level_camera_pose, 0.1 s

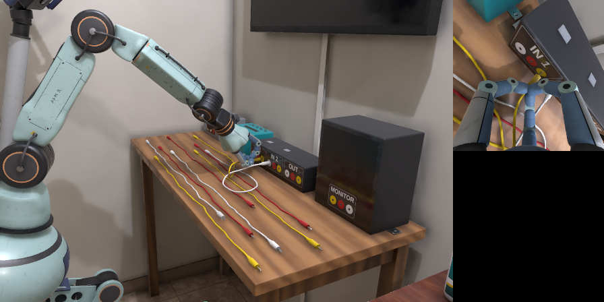R 85 402 1126, 54 77 34, 67 -16 -72, 0, tips 0 -8 133, 5 3 130, -7 7 134. Base. Camera 436, 0 31 95, 100 -1 0
R521600531554577534567484428000t500500500i500500500m500500500 B500500500

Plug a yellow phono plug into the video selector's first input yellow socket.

R523600532560572535565481427017t500520482i478488478m525482470
